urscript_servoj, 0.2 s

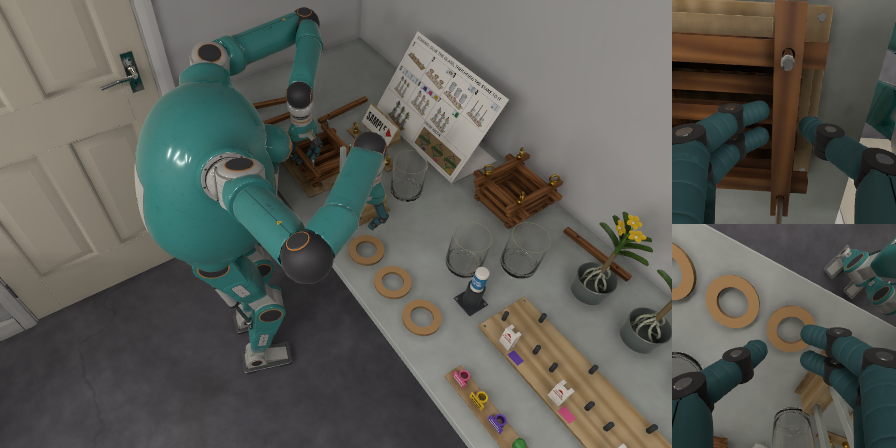R joints 95 102 -68 134 112 -89 -80, 305 -313 206, -1 -1 -100, -70 71 0, 25, tips 0 -22 146, 12 21 147, -12 20 146. L joints 94 46 -79 140 -95 85 -51, 255 74 79, 3 1 -100, -97 -26 -3, 23, tips 0 20 145, 12 -19 146, -12 -19 146. Torso joints 474. Base. Camera -2 -1051 1178, 19 60 -78, 96 -29 1
servoj([1.6597, 1.7824, -1.1882, 2.3380, 1.9500, -1.5620, -1.4008]) # right
rq_move(203) # right
set_thumb([0.000, -0.022, 0.146]) # right
set_index([0.012, 0.021, 0.147]) # right
set_middle([-0.012, 0.020, 0.146]) # right
servoj([1.6450, 0.8089, -1.3764, 2.4408, -1.6532, 1.4821, -0.8979]) # left
rq_move(209) # left
set_thumb([0.000, 0.020, 0.145]) # left
set_index([0.012, -0.019, 0.146]) # left
set_middle([-0.012, -0.019, 0.146]) # left
set_torso([0.474])
set_base([0.000, 0.000, 0.0000])

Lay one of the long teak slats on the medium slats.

rq_move(204) # right
set_thumb([0.000, -0.021, 0.146]) # right
set_middle([-0.012, 0.021, 0.146]) # right
rq_move(204) # left
set_thumb([0.000, 0.021, 0.145]) # left
set_index([0.012, -0.021, 0.146]) # left
set_middle([-0.012, -0.020, 0.146]) # left
set_base([0.000, 0.000, 0.0001])
